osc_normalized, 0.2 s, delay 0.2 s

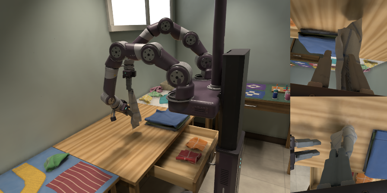R 488 35 1140, 8 5 -100, 31 -95 -2, 2. L 442 114 994, -3 -71 -71, 100 -6 1, 27. Base. Camera -282 989 1485, 53 -78 -32, -84 -54 -7

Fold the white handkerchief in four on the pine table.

[-0.005, -0.012, -0.029, 0.000, 0.002, -0.019, 0.88, 0.018, -0.005, 0.080, 0.002, -0.001, 0.013, 0.36, 0.000, 0.000, 0.000]
